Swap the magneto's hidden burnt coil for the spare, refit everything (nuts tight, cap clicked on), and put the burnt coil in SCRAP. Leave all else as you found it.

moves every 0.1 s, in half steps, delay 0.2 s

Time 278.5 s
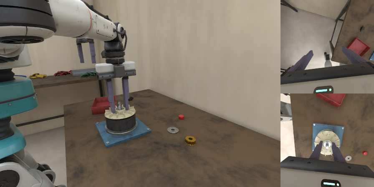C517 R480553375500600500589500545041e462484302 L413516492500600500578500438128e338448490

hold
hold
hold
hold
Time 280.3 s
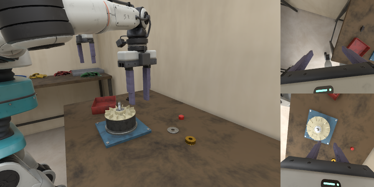C517 R501546372499600500576501565054e467487306 L413516492500600500578500438128e338448490

R582548491501472497500
R573546490501476497500
R554546491498484496500
R533548495
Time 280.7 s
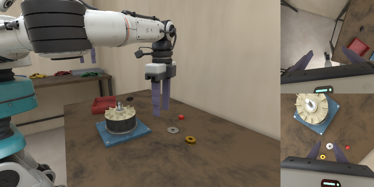C517 R520556370499600500558500581054e471491313 L413516492500600500578500438128e338448490

R517540498501498497500
R508526498
R503514501
hold
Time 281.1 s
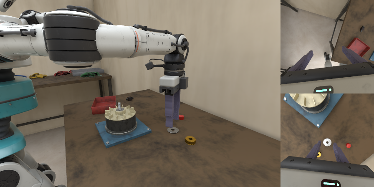C517 R528566369499600500552500586054e474495317 L413516493500600500578500438128e338448490

R500500500
hold
hold
hold
R500514500
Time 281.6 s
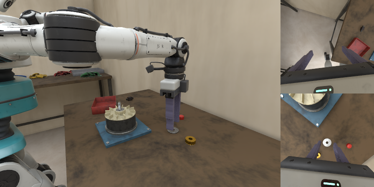C517 R528567369500600500552500586054e474495317 L413516492500600500578500438128e338448490

R499526498
R497526499
R500518500e504498503
R500510500e504494503
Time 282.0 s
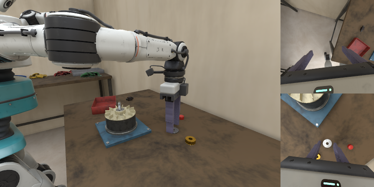C517 R528571368500600500552500586054e474495317 L413516492500600500578500438128e338448490

hold
hold
R500500500500500500460
R500500500500500500460
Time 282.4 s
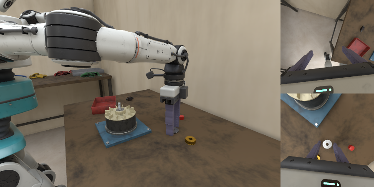C517 R528573368500600500552500586054e474495318 L413516492500600500578500438128e338448490

R500500500500500500460
hold
hold
R500500500500500500460
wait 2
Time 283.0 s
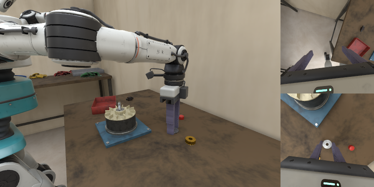C517 R528573368500600500552500586040e474495317 L413516492500600500578500438128e338448490

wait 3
R498480501
R494458501
R475438503
R452428506
R431434510
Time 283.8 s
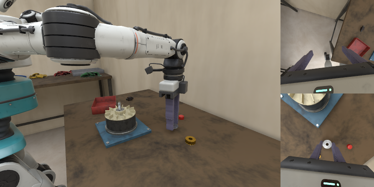C517 R527567369500600500552500586040e473494317 L413516492500600500578500438128e338448490

R416444510
R411448513
R410450511
R410450511
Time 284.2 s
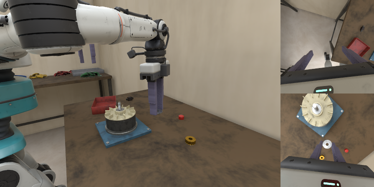C517 R511553371501600500552499586040e469489309 L413516492500600500578500438128e338448490

R411450513
R414452511499500503500
R420460510
R437490509
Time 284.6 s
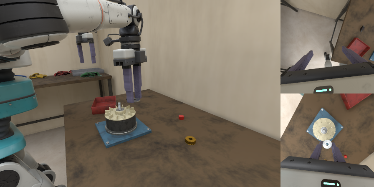C517 R492541373501600500552499586040e465486304 L413516492500600500578500438128e338448490

R459518507
R478528504
R492526502
R500516500
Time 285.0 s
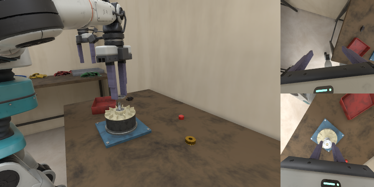C517 R480541375500600500552500586040e463485303 L413516492500600500578500438128e338448490

hold
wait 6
R500502500
R500506500
R500510500
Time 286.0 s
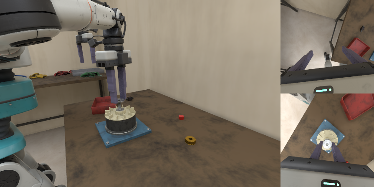C517 R480543375500600500552500586040e463485302 L413516492500600500578500438128e338448490

R500510500
R500510500
R500512500
R500512500
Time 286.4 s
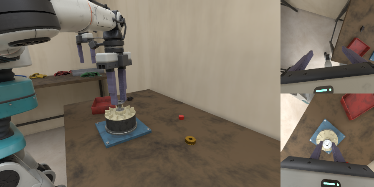C517 R480545375500600500552500586040e463485302 L413516492500600500578500438128e338448490

R500510500
R500510500
R500512500
R500512500
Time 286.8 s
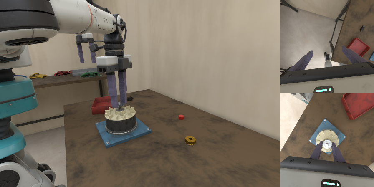C517 R480548375500600500552500586040e463485302 L413516492500600500578500438128e338448490

R498510501
R498510501
R500510500500500500514
hold
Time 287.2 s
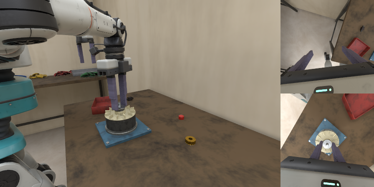C517 R480550375500600500552500586040e463485302 L413516492500600500578500438128e338448490

R500502500
R500502500
hold
hold
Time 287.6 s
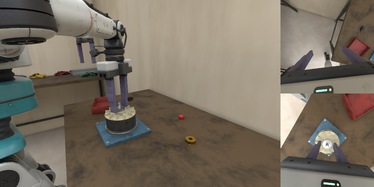C517 R480552375500600500552500586054e463484302 L413516492500600500578500438128e338448490

R500478500
R502454499
R510434497500498500500
R522430491500496500490
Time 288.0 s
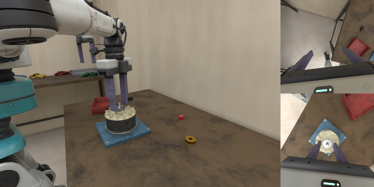C517 R480549375500600500552500586054e462484302 L413516492500600500578500438128e338448490

R552470479500486500500
R578518468500476500500
R590542462500468500500
R590546462499464498500
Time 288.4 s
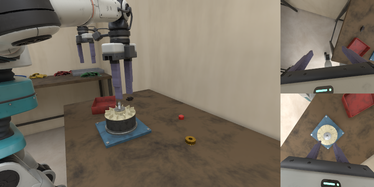C517 R488539372500600500545500589054e463485302 L413516493500600500578500438128e338448490

R590546462499462498500
R591548464501460497500
R591548464501458497500
R591548464498460496500
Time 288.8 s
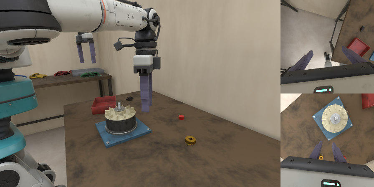C517 R508549363499600500519500598044e463485303 L413516492500600500578500438128e338448490

R588546465498464496500
R582544468501468497500
R569538473501476497500
R556530477499484498500
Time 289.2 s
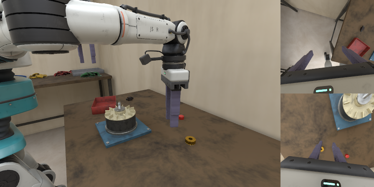C517 R527559356499600500490500600044e468488308 L413516492500600500578500438128e338448490

R541520484499490498500
R526514489499494498500
R513506496
R505502497
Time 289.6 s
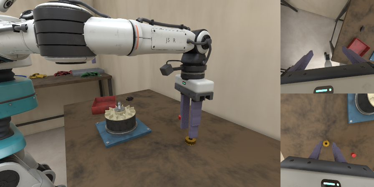C517 R538565351499600501479499598044e472493314 L413516493500600500578500438128e338448490

hold
hold
hold
R502516499
R503532501
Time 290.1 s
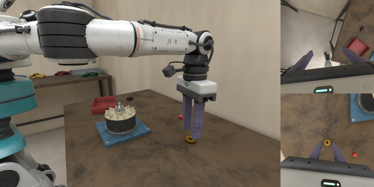C517 R539565351500600500479500598044e473493315 L413516492500600500578500438128e338448490

R501534502
R500526500
R499514498
hold
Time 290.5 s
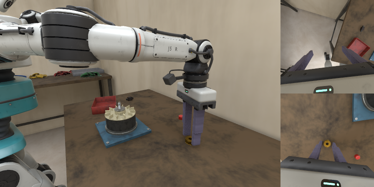C517 R539571351500600500479500598044e473495316 L413516492500600500578500438128e338448490

hold
R500500500500500500460
R500500500500500500460
R500500500500500500460
R500500500500500500460
hold
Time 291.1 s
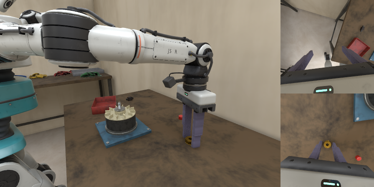C517 R539572351500600500479500598040e473495316 L413516492500600500578500438128e338448490

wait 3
R500480500
R495458503
R474440511
R450436520500502500500
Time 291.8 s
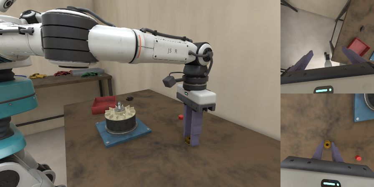C517 R539572351499600500479500598031e473495316 L413516492500600500578500438128e338448490

R429444528500506500500
R415456535501510502500
R411462537501510502500
R410464535501510502500e480488472
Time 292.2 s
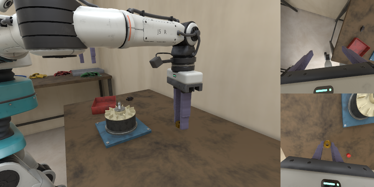C517 R532559354501600500480500598031e469489309 L413516492500600500578500438128e338448490

R409464536501512502500
R410462538501512502500
R410462538499510503500
R411462537499510503500
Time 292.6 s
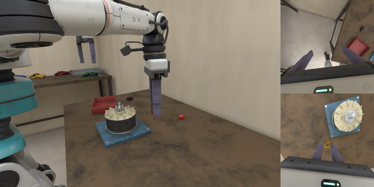C517 R510550363501600500489500599031e463485303 L413516492500600500578500438128e338448490

R417466535502510504500
R423470534502508504500
R435486527
R454504520501502502500
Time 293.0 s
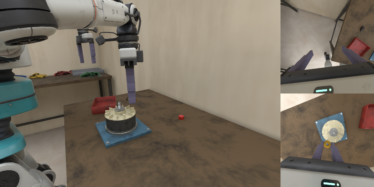C517 R491542370501600500497500600031e462484301 L413516493500600500578500438128e338448489

R475516512501502502500
R491520504
R500514500
hold
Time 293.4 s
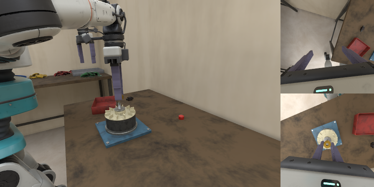C517 R480541375500600500499500600031e463485302 L413516492500600500578500438128e338448490

R500500500
hold
hold
hold
hold
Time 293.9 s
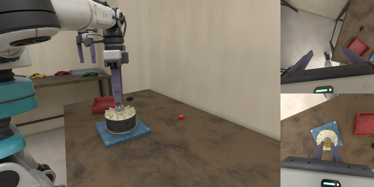C517 R480543375500600500499500600031e463485302 L413516492500600500578500438128e338448490

R500500500
R500502500
R500506500
R500508500
R500510500
R500510500
R500510500
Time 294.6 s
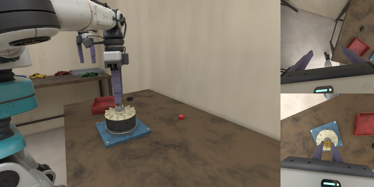C517 R480544375500600500499500600031e463485302 L413516492500600500578500438128e338448490

R500512500
R500512500
R500510500
R500508500
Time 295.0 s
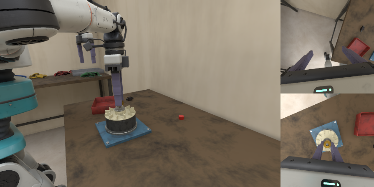C517 R480547375500600500499500600031e463484302 L413516492500600500578500438128e338448490

hold
R500502500
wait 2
R500502500500546500500
R500502500500590500500
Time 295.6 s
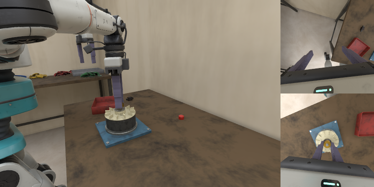C517 R480548375500600500499500600031e462484302 L413516492500600500578500438128e338448490

R500502500500606500500
R500502500500608500500e503506501
R500502500500608500500
R500502500500608500500
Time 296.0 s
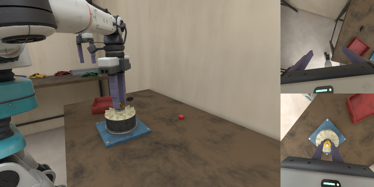C517 R480549375500600500550500587031e462484302 L413516492500600500578500438128e338448490

R498502501500606500500
R498502501500606500500
R498502501500608500500
R498502501500608500500
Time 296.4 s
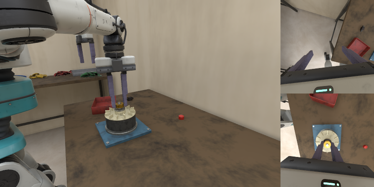C517 R480549375500600500597500523031e462484302 L413516492500600500578500438128e338448490

R498502501500606500500
R498502501500606500500
R498502501500606500500
R498502501501606502500e502504504
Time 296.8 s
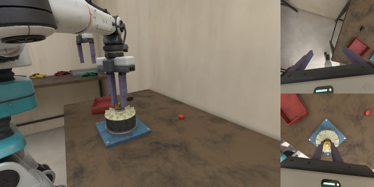C517 R480549375500600500584500445031e462484302 L413516492500600500578500438128e338448490

R498502501501608502500
R499502503500608500500
R499502503500606500500
R501502502500606500500
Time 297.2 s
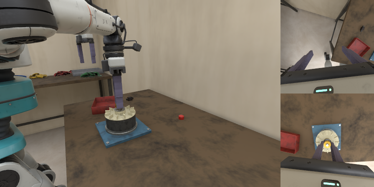C517 R480549375500600500518500402031e462484302 L413516493500600500578500438128e338448490

R501502502500608500500
R501502502502608499500
R501502502502606499500
R501502502500598500511e503506501
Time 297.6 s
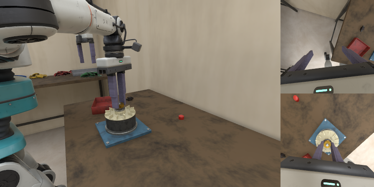C517 R480549375500600500441500419031e463484302 L413516492500600500578500438128e338448490

R501502502500562500500
R500502500502514499500
R500502500502456499500
R500500500500410500500
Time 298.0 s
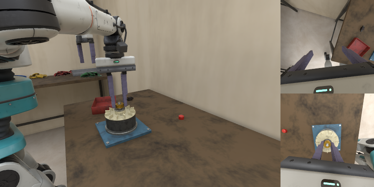C517 R480549375500600500404500473034e463485302 L413516492500600500578500438128e338448490

R500500500500392500500
R500500500500392500500
R500500500500392500500
R500500500500390500500
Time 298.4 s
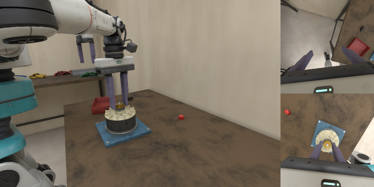C517 R480549375500600500432500427042e462484302 L413516492500600500578500438128e338448490

R500500500500390500500
R500500500500390500500
R500500500500390500500e503508501
R502500499499390498500
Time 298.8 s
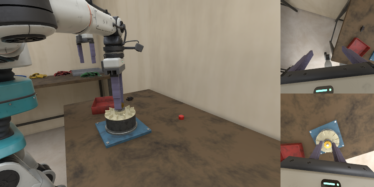C517 R480549375500600501508501400042e462484302 L413516492500600500578500438128e338448490

R502498499499392498500
R499500498498392501500
R498500501500390500500
R500500500500390500500
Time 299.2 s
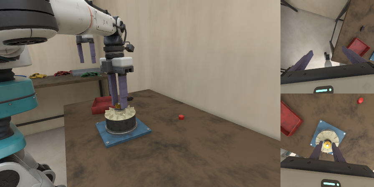C517 R480549375500600500579500438042e463485302 L413516492500600500578500438128e338448490

R500500500500390500500
R500500500500390500500
R500500500500390500500
R500500500500392500500
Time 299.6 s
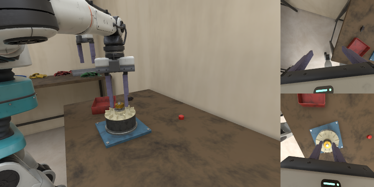C517 R480549375500600500599500517042e463484302 L413516492500600500578500438128e338448490

R500500500500392500500
R500500500500390500500e500506496
R500500500500390500500
R500500500502390499500
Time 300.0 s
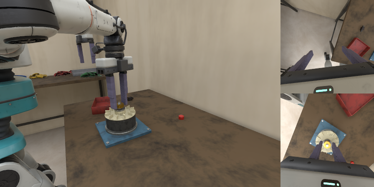C517 R480549375500600500554500584042e463484302 L413516492500600500578500438128e338448490

R500502500500390500500
R500500500500392500500
R500500500500392500500
R500500500500398500460
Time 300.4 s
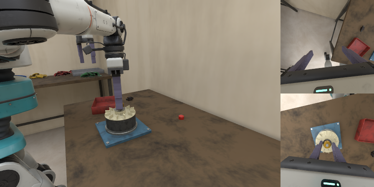C517 R480549375500600500474500597042e463485302 L413516492500600500578500438128e338448490

R500500500500436500460
R502500499500476500460
hold
R500500500500500500469
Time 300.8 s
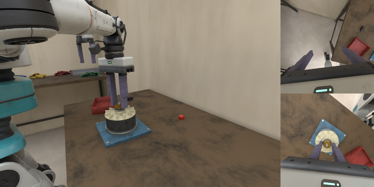C517 R480549375500600500420500561042e463484302 L413516492500600500578500438128e338448490

hold
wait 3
R500500500500546500500
R500500500500592500500
R500500500500608500500e501506497
